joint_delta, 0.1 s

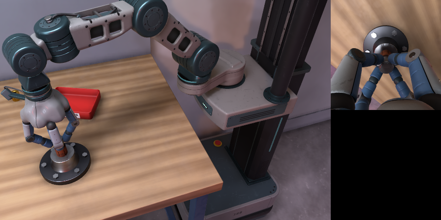R joints -22 3 37 62 0 81 -171, 664 211 107, -1 0 -100, -99 -17 1, 21, tips 0 -19 156, 19 0 157, 0 21 157, -21 0 157. Torso joints 529. Base. Camera 561 798 704, -23 -69 -68, -95 32 0

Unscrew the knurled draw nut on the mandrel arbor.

R496505490515494488524492t500499500i501500500m500501500r499500500 B500500500
